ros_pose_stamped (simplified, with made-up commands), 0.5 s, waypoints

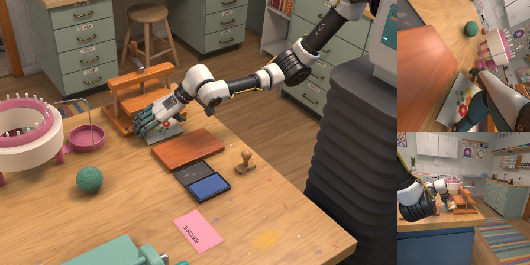R 505 -452 20, 2 -37 -93, 100 0 2, 96, tips 16 -37 107, 21 130 107, 4 130 108, -13 131 104, -31 125 83. Camera 1086 591 946, -45 -64 -62, -83 56 2
pose: {position: {x: 0.5049, y: -0.4523, z: 0.0204}, orientation: {x: 0.694, y: 0.695, z: -0.127, w: 0.138}}
gripper: {position: 0.0960}
thumb: {thumb_x: 0.0155, thumb_y: -0.0367, thumb_z: 0.1066}
index: {index_x: 0.0209, index_y: 0.1301, index_z: 0.1068}
middle: {middle_x: 0.0043, middle_y: 0.1303, middle_z: 0.1083}
ring: {ring_x: -0.0126, ring_y: 0.1310, ring_z: 0.1042}
little: {little_x: -0.0309, little_y: 0.1249, little_z: 0.0833}

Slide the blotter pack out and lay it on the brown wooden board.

pose: {position: {x: 0.5047, y: -0.4564, z: 0.0115}, orientation: {x: 0.694, y: 0.695, z: -0.126, w: 0.139}}
thumb: {thumb_x: 0.0155, thumb_y: -0.0282, thumb_z: 0.1131}
index: {index_x: 0.0209, index_y: 0.1196, index_z: 0.1148}
middle: {middle_x: 0.0043, middle_y: 0.1208, middle_z: 0.1163}
ring: {ring_x: -0.0126, ring_y: 0.1215, ring_z: 0.1122}
little: {little_x: -0.0284, little_y: 0.1179, little_z: 0.0913}
